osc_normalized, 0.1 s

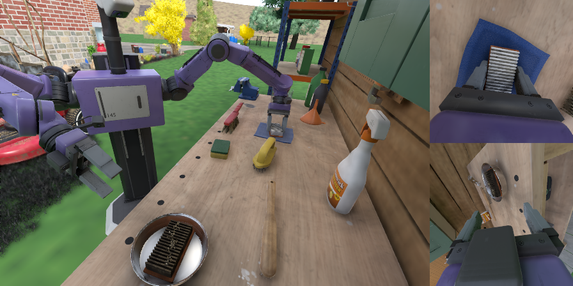R 639 -54 996, 61 57 -56, -45 -33 -83, 94. L 396 639 901, 31 -20 -93, -54 -84 0, 59. Camera 1023 15 1293, -78 38 -50, 41 91 5

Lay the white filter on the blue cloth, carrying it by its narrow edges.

[0.000, 0.000, 0.000, 0.000, 0.000, 0.000, -1.00, 0.000, 0.000, 0.000, 0.000, 0.000, 0.000, -0.47]
